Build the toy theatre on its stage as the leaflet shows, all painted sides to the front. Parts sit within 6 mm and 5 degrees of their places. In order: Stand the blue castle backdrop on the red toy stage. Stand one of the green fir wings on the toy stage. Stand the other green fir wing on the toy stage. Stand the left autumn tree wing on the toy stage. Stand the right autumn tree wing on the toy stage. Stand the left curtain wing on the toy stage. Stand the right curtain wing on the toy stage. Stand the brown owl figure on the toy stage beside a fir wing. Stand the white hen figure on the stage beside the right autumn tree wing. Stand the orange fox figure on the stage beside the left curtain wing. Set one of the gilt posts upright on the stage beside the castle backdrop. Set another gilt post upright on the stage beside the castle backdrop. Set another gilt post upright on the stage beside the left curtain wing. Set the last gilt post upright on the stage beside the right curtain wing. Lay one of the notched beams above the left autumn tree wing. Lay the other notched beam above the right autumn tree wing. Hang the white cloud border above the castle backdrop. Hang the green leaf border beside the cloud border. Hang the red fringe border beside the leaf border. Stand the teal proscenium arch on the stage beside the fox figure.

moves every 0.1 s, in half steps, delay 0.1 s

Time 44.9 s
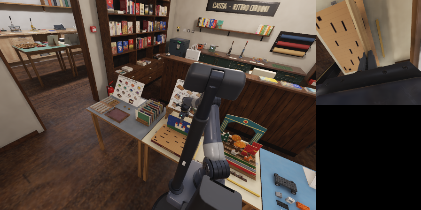C536 R573706474499600500553500585004e585600404

R501510497
R501508497
R501506497
hold
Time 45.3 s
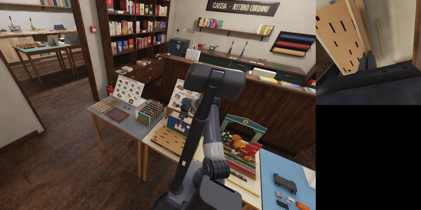C536 R573709474499600500553500585004e585601406

hold
R501498497
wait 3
R501498497500500500512
hold
hold
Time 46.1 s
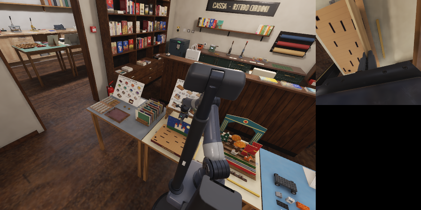C536 R573709474499600500553500585006e585601406

hold
R501494497
R501484497
R506470494
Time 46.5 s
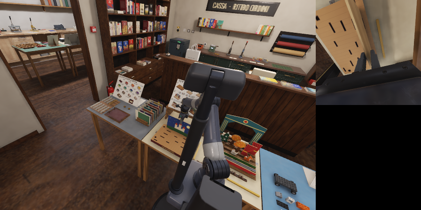C536 R573709474499600500553500585016e585601405

R515456488
R529450481
R551450475
R573458474500500500508
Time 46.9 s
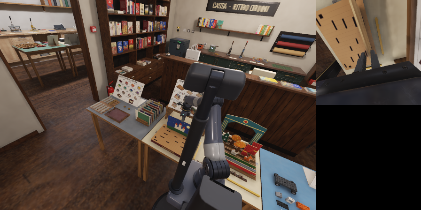C536 R576700472499600500553500585016e587596401

R590474472
R598488471
R602498472
R604504471
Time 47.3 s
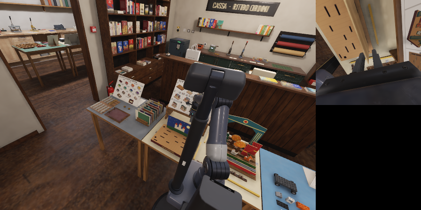C536 R595694466498600501553500585024e595591394

R605506473
R605504473
R602504472
R602504472
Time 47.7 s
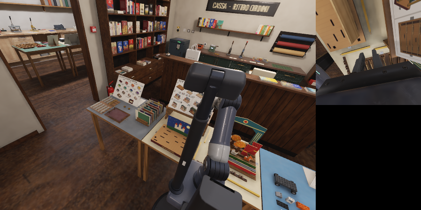C536 R618696461498600501553500585024e604590391

R602506472
R600506471
R600508471
R600512471
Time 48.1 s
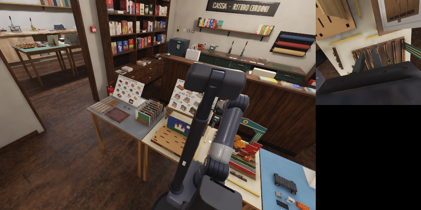C536 R640697455498600501553500585024e614591390

R596518472
R585526476
R554534485
R526532491
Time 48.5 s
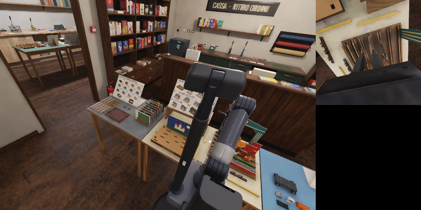C536 R661701450499600501553500585024e625595390

R509518495
hold
hold
hold
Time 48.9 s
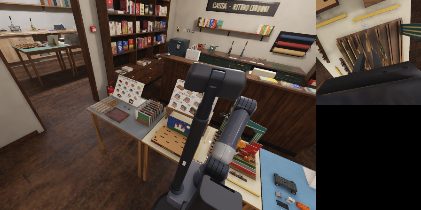C536 R665706449499600501553500585024e627597392

hold
hold
hold
R497498499
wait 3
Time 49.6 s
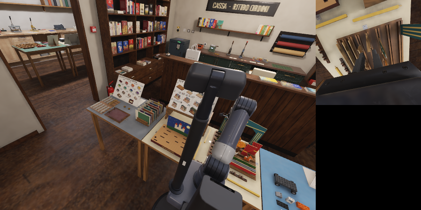C536 R664706449499600501553500585024e627597392

R499522498
R499544498
R502550499
R502540499
R499530498
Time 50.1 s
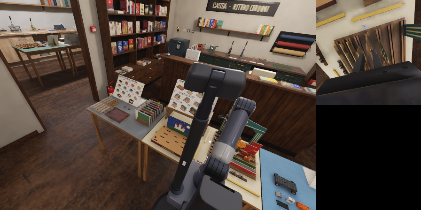C536 R665713449499600500553500585024e629600395

R499522496
R499512496
hold
hold
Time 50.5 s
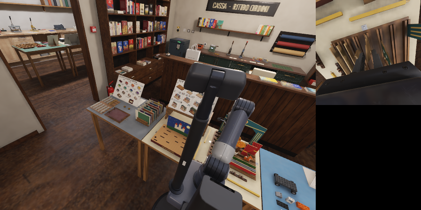C536 R665719449499600501553500585024e631602397

R499498498500500500476
hold
hold
hold
hold
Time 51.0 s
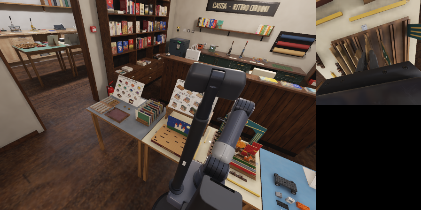C536 R664719449499600500553500585006e631602397

hold
hold
hold
R499484498
R499470498500500500500
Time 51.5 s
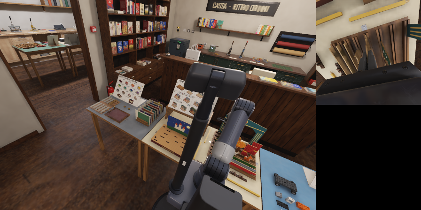C536 R665718449499600501553500585003e631602397

R495454498
R486444497
R461442497
R431450497
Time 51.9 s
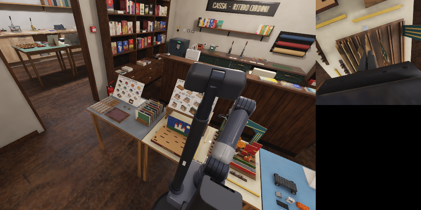C536 R662708449499600501553500585003e627598393

R407460495
R397470492
R397478490
R396484488
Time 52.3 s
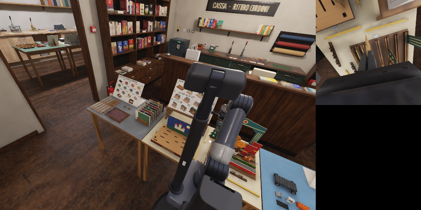C536 R642700448500600501553499585003e616590387

R392488488
R393490492
R394492500
R394492506
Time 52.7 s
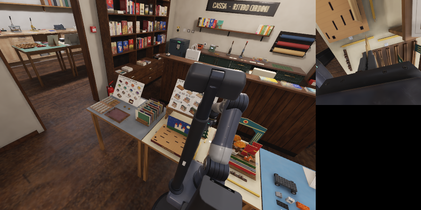C536 R618698446500600501553500585003e605585383

R393496517
R399498528
R401500538
R403502543
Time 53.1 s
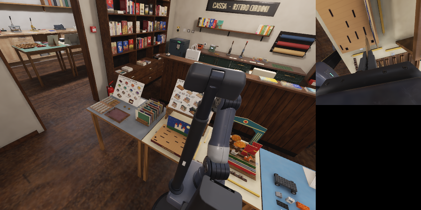C536 R595697450500600500553500585003e596585384

R405504549
R408506550
R410510551
R411512553
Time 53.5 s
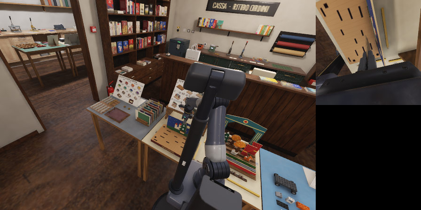C536 R574698461499600500553500585003e587590392

R411516555
R417520553
R429532545
R443540537
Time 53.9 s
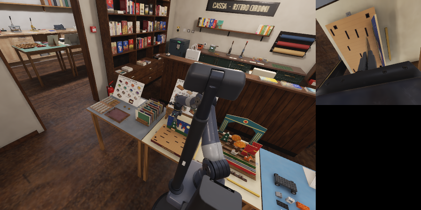C536 R554703473499600500553501585003e577599402

R468536522
R486528509
R498514501
hold
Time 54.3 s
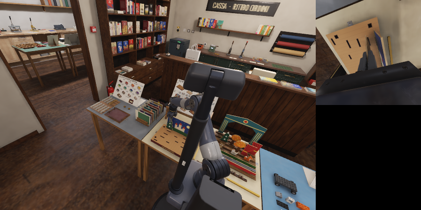C536 R548711477499600500553501585003e572607409

hold
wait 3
R503498497
hold
hold
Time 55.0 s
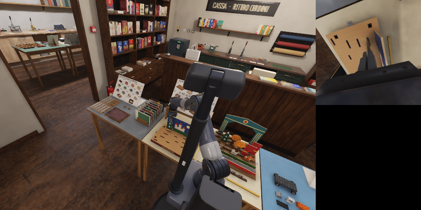C536 R548711477499600500553500585003e572607409

hold
R502500499
hold
R501504497
R501508497
R501510497
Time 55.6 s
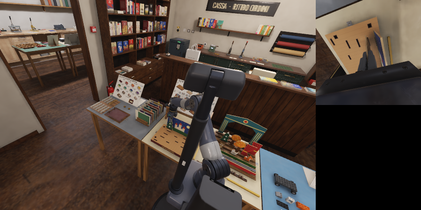C536 R548711477499600500553500585003e572607409

R501508497
R501508497
R501510497
R501510497
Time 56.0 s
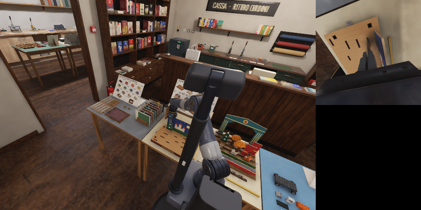C536 R548713477499600500553500585003e572608410

R501508497
R501508497
R501508497
R501508497
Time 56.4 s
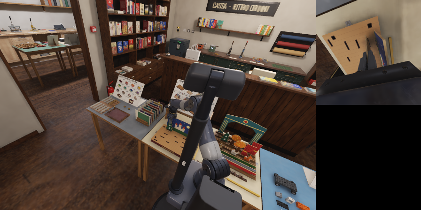C536 R548716477499600500553500585003e572609411

R501510497
R501508497
hold
hold
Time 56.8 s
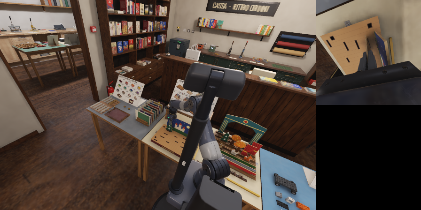C536 R548718477499600500553500585003e571610411

R501498497
hold
hold
hold
R501498497500500500513
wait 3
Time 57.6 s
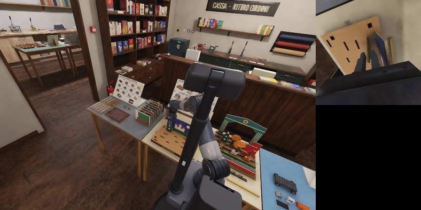C536 R548718477499600500553500585016e571610411

R502494499
R503482497
R508466493
R518454485
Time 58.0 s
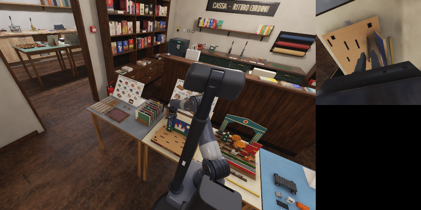C536 R549715477499600500553500585016e572609411

R532446478
R547440466
R562438461500500500508
R579444459
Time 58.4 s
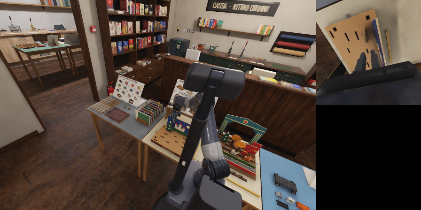C536 R557703472499600501553500585016e576601404

R593456462
R602468470
R608480476
R612490481
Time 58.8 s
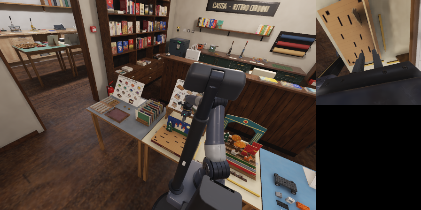C536 R578695465498600501553500585024e586591394

R609496484
R612496485
R612498485
R612500487
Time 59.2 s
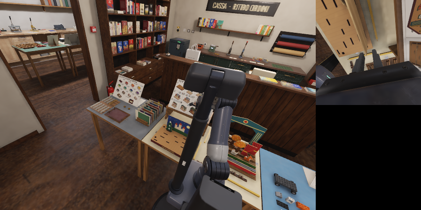C536 R605694462498600501553500585024e599589391

R610502488
R610502488
R610502488
R609502489
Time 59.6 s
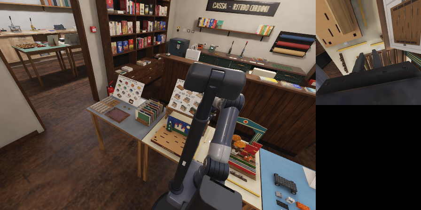C536 R626695460498600501553500585024e607590391

R610504488
R610504488
R609506489
R610508488
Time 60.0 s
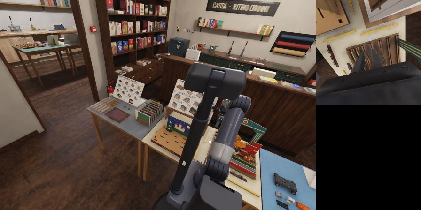C536 R651695458499600501553500585024e618593392

R610514486
R606522488
R588532490
R557540494
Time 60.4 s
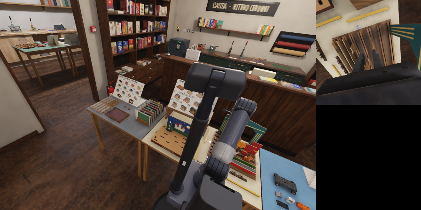C536 R674700456499600501553500585024e630600394

R530536496
R509518497
hold
hold
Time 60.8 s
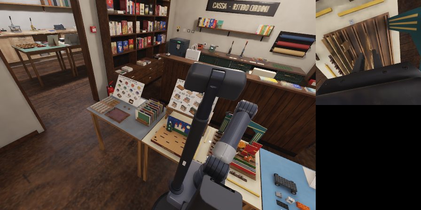C536 R681706455499600501553500585024e636606396

hold
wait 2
R497500499
hold
hold
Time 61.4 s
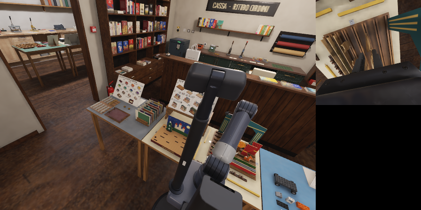C536 R680706455499600501553500585024e636605396

hold
R499520498
R499542498
R499546498
R499540498
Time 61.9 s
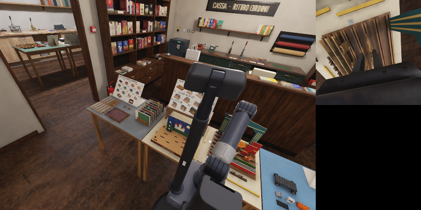C536 R680711455499600501553500585024e637608398

R499532496
R499522498
R499510498
hold
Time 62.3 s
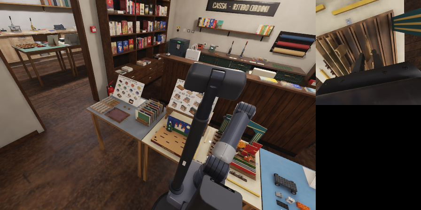C536 R680718455499600501553500585024e639611400

hold
R499498498500500500476
R499498498
hold
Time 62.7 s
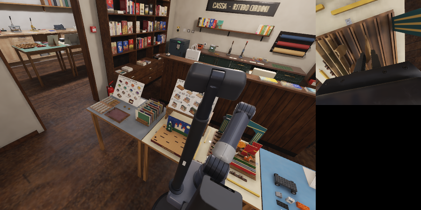C536 R680719455499600501553500585014e639611400

hold
hold
hold
R491496503
R483492506
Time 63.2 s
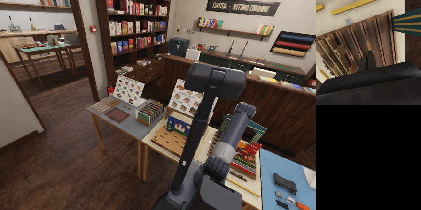C536 R680719455499600501553500585003e639611400

R487484505
R492476501500500500500
R494462500
R489450498
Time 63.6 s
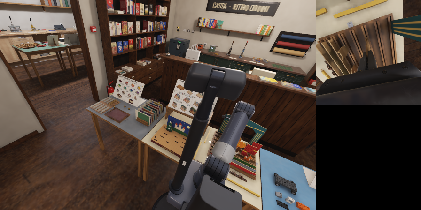C536 R678716457500600501553500585003e637609400

R470450494
R448458491
R424468485
R408476480
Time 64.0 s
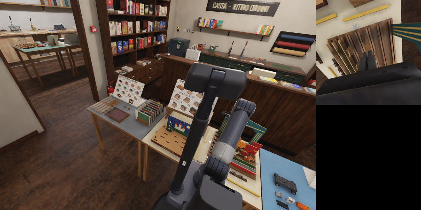C536 R671706456500600501553499585003e631602396

R401482478
R398486477
R398490477
R398494475
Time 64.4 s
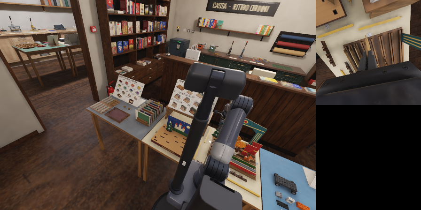C536 R650702452500600501553499585003e619593391

R400496476
R400496481
R398496483
R398498488
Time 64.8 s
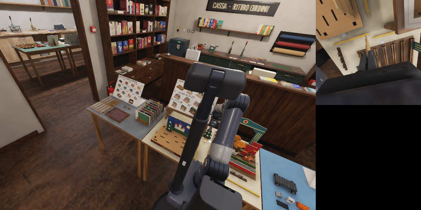C536 R628701447500600501553499585003e608587386

R399500496
R398502505
R400508519
R409516531
